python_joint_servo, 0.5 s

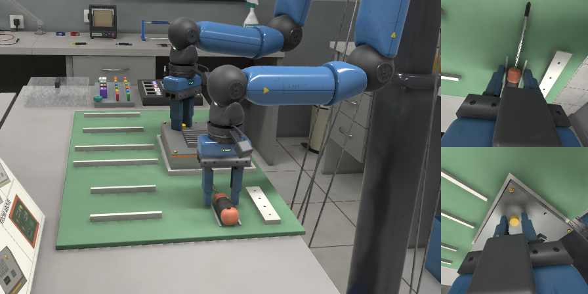R joints -24 7 92 0 -99 69, 449 -54 931, 0 0 -100, -71 -70 0, 30. L joints 12 -2 95 0 -93 -103, 418 289 889, 0 0 -100, -100 1 0, 44. Torso joints 832. Base. Camera 641 1238 1342, -21 -92 -34, -98 21 5
right.servo_j([-0.413, 0.130, 1.601, 0.001, -1.733, 1.202])
right.gripper.move(0.030)
left.servo_j([0.216, -0.029, 1.654, 0.003, -1.622, -1.792])
left.gripper.move(0.044)
torso.move(0.832)
base.move(0.000, 0.000, 0.000)

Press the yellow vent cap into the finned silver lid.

right.servo_j([-0.306, 0.097, 1.757, 0.002, -1.854, 1.094])
right.gripper.move(0.067)
left.servo_j([0.213, -0.023, 1.840, 0.003, -1.814, -1.788])
